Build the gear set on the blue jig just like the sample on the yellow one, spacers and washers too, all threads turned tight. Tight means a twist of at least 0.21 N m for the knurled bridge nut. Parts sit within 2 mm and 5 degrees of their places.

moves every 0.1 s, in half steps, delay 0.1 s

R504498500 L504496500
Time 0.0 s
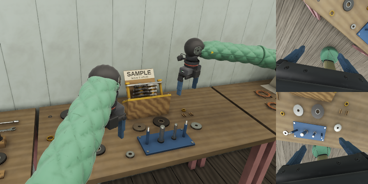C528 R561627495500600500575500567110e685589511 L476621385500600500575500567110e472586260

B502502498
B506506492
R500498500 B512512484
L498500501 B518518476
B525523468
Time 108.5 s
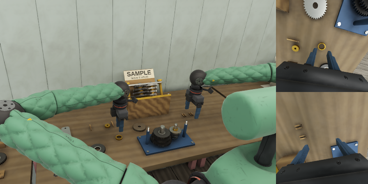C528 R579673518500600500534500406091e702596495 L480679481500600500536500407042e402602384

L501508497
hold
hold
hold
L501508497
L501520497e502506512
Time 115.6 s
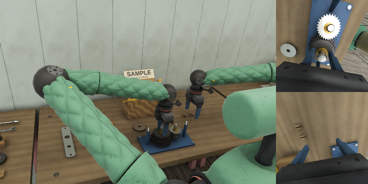C528 R579673518500600500534500406091e702596495 L534675475499600500534500406047e426586419

L491460496
L475442491e482488466
L451434485e468490445
L424446477e450504424
L403468472500500500540e438520413
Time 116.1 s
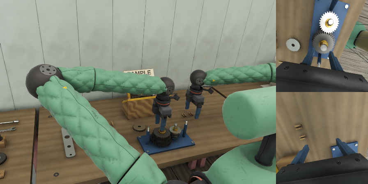C528 R580673518500600500534500406091e702596495 L526663473500600500534500406047e419583406

L394490471500500500540e438534413
L389502471500500500540e438542410
L394516471500500500535e448546415
L395522473
L395526473
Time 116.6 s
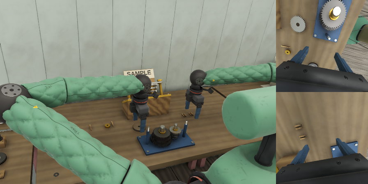C528 R579673518500600500534500406091e702596495 L498663466500600501534500406087e403594380

L396530472e462554421
L399534472e467552422
L403534475e475548427
L407536475e480546433
L417534476
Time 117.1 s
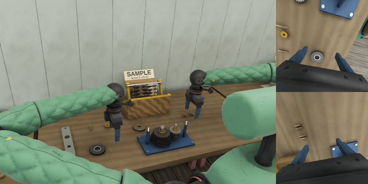C528 R579673518500600500534500406091e702596495 L470673460501600501534500406092e394608357

L433532481
L451528485
L473522492
L486516496
L495506498
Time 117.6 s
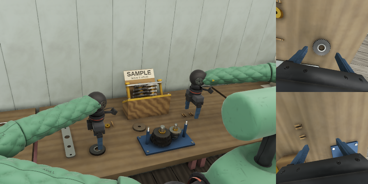C528 R579673518500600500534500406091e702596495 L456681456500600500534500406092e392615348

hold
hold
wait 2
L504496500
L507496501
hold
